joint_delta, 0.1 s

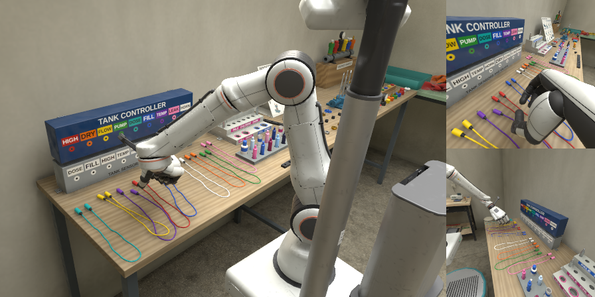R joints -35 12 121 -78 59 141, 601 171 84, 45 15 -88, 35 -94 2, 5, tips 25 47 154, 25 86 156, 9 62 105, -14 57 94, -30 56 85. Torso joints 474. Base. Camera -294 652 746, 66 -60 -46, -65 -76 6

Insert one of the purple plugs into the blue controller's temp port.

R494537484485508555500t500500500i500500500m500500500r500500500l500500500 B500500500
